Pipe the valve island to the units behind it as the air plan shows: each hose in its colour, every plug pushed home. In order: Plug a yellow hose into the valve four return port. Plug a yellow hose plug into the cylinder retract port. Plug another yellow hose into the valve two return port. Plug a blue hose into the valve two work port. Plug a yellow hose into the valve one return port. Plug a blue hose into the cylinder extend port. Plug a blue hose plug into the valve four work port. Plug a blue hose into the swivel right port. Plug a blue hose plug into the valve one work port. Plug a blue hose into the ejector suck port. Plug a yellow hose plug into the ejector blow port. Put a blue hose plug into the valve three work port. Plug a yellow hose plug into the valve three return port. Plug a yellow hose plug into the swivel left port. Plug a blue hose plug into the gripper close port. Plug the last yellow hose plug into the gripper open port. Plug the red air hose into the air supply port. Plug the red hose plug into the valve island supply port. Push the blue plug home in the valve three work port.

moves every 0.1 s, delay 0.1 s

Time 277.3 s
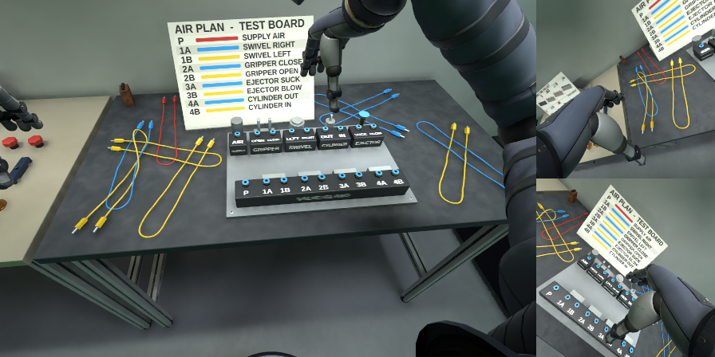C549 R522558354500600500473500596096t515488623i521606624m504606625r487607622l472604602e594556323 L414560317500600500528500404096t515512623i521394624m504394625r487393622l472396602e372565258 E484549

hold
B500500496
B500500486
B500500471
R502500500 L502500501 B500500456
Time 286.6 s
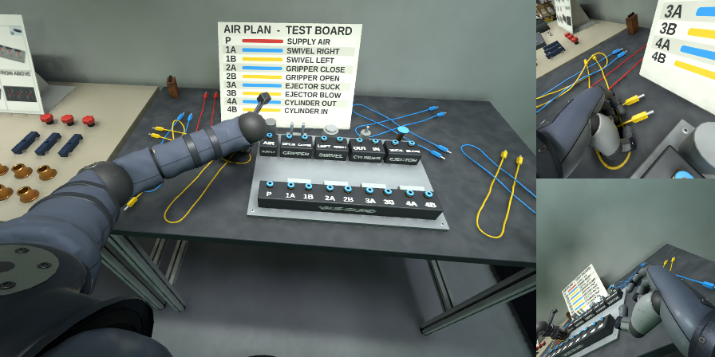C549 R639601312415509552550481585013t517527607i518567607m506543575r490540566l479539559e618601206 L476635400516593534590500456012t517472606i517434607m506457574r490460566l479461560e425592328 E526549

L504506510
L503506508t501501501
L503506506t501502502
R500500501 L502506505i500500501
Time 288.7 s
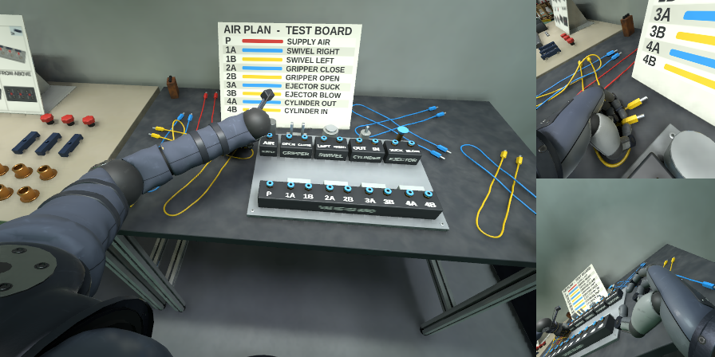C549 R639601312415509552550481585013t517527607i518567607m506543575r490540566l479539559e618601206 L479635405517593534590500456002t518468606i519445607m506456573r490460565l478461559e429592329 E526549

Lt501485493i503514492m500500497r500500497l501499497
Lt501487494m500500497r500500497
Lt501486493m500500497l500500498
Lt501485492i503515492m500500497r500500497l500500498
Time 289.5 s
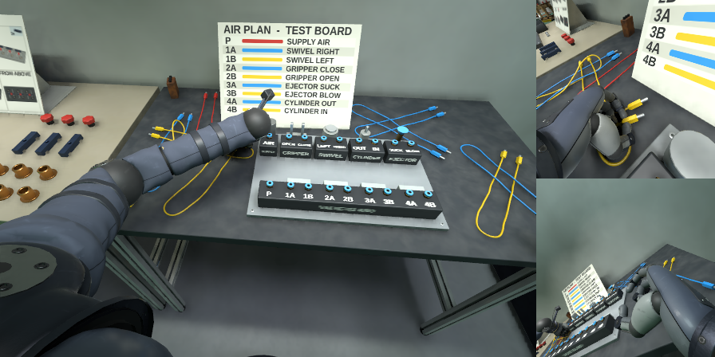C549 R639601312415509552550481585013t517527607i518567607m506543575r490540566l479539559e618601206 L479635405516592534590500456001t518466606i519445607m507456566r490459559l479460553e429592329 E526549

hold
Lt502482490i504518489m500499498r500499498l500499499
L500505500e499497501
L500502500
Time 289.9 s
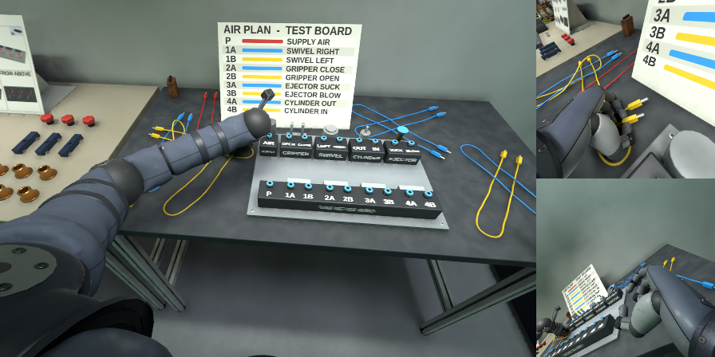C549 R639601312415509552550481585013t517527607i518567607m506543575r490540566l479539559e618601206 L479635405516592534590500456001t518466606i519445607m507455563r490458557l478458551e429592329 E526549

L500499500t502482489r499498499
L500494500
L500486501i504518488
L500477500t501486492i503515491m500500499l500500499
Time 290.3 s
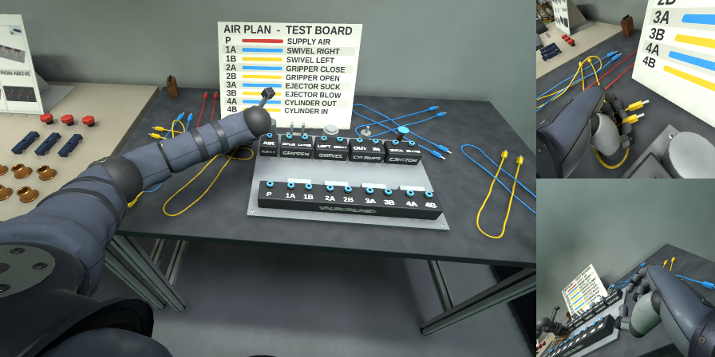C549 R639601312415509552550482585013t517527607i518567607m506543575r490540566l479539559e618601205 L479633404516593533590500456001t518466607i519445608m507455563r490457556l478458551e428591329 E526549

L502467499500502501500t500491495i502511494
L508459499500506502500
L521453498500514504500
L532452495500521506500t501491495e507479512
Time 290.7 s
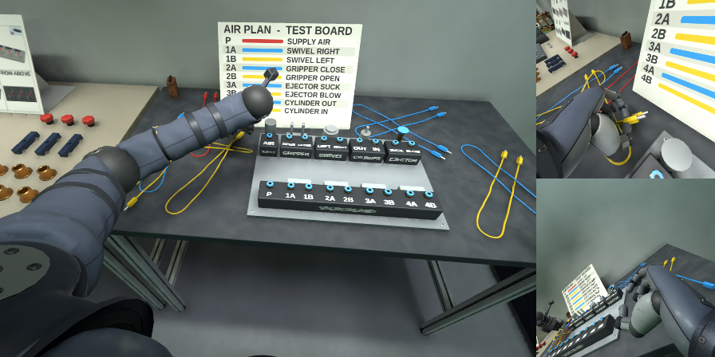C549 R639601312415509552550482585013t517527607i518567607m506543575r490540566l479539559e618601205 L481618404517593533587502450001t517466607i522445609m507455562r490457556l478458550e428587331 E526549

L540457493501527508500e509479512
L543465492502530510500e511482510
L545476490502530510500
L544484489503529510500
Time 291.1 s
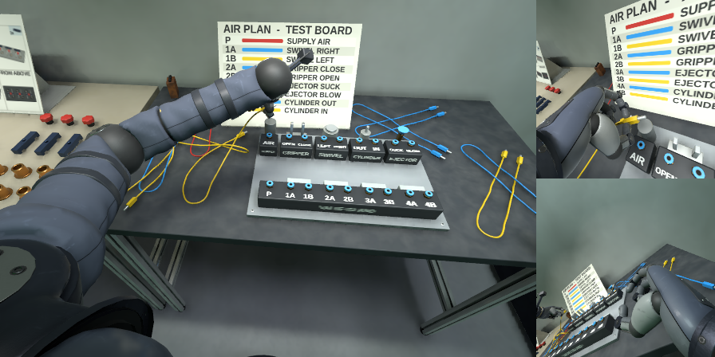C549 R639601312415509552550482585013t517527607i518567607m506543575r490540566l479539559e618601205 L499601401516595527559513420001t517466607i523445609m507455562r490457556l478458550e432578336 E526549

L544490488505529511500t502490494m500500501
L542493487506529512500i498510494
L542494485507529512500e511492504
L542494484508529512500t502489494i498511493e511491504
